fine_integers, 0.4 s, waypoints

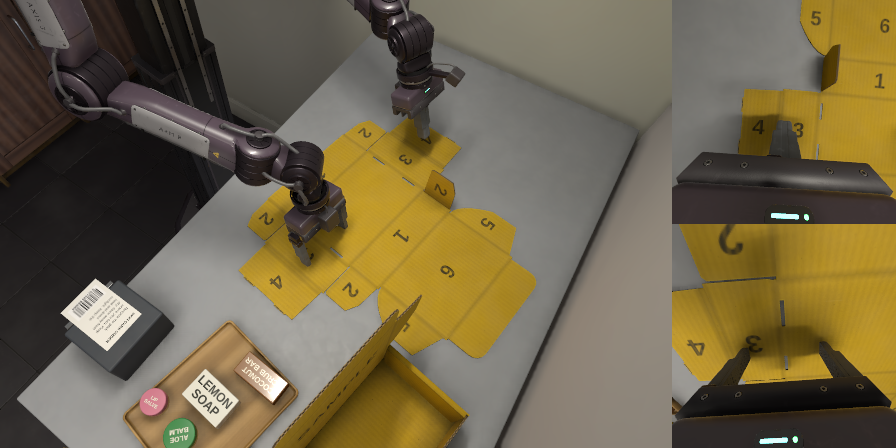R 470 -120 16, 22 0 -98, 0 100 0, 100. L 476 192 77, 35 -1 -94, -2 -100 0, 0. Base. Camera 760 -433 834, -32 38 -87, 76 65 1
46982,-11964,1646,27,29240,8,9998,47613,19192,7742,30849,-300,5504,0,0,0,0

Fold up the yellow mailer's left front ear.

46787,-11951,593,-74,29306,-1,10000,38926,21422,5552,30865,-273,5534,26,-1,-4,2
